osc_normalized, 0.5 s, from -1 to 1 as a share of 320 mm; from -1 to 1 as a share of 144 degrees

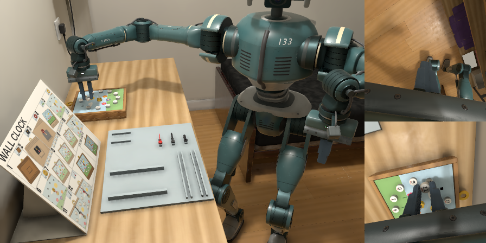R 354 -630 100, 0 1 -100, 60 -80 -1, 18. L 421 260 148, -1 0 -100, -8 -100 0, 0. Base. Camera 1197 288 690, -74 -43 -52, -48 87 -3

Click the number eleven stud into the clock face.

[-0.036, -0.138, -0.089, 0.000, 0.000, 0.000, 1.00, 0.000, 0.000, 0.000, 0.000, 0.000, 0.000, 1.00, 0.000, 0.000, 0.000]
